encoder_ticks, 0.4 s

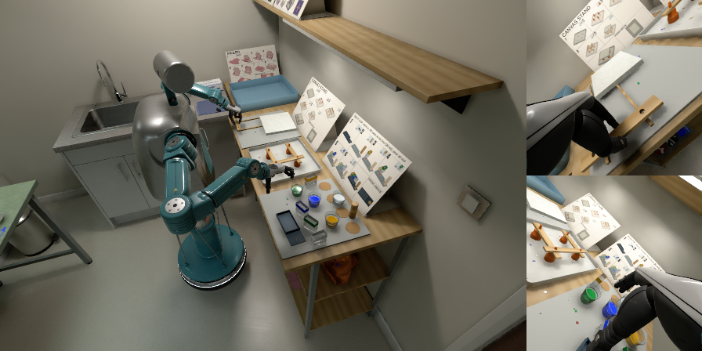R joints 114 101 -109 135 71 -45 21, 403 -344 1072, 19 7 -98, 92 33 21, 96, tips 15 -12 123, 21 106 124, 4 106 125. L joints 102 103 -121 128 49 -41 41, 360 426 946, 0 0 -100, -100 1 0, 7, tips 15 -31 124, 15 -62 125, 7 -44 65. Torso joints 353. Base. Camera 169 -1118 1832, 16 73 -66, 96 -27 -6
3343,3193,806,3582,2856,1536,2292,96,15,-12,123,21,106,124,4,106,125,3212,3223,676,3504,2604,1578,2520,7,15,-31,124,15,-62,125,7,-44,65,353,0,0,2048

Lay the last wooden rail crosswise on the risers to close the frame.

3343,3192,806,3581,2856,1537,2292,96,15,-12,123,21,106,124,4,106,125,3219,3199,804,3543,2761,1486,2408,0,16,-47,119,18,-46,120,7,-45,63,353,0,0,2048
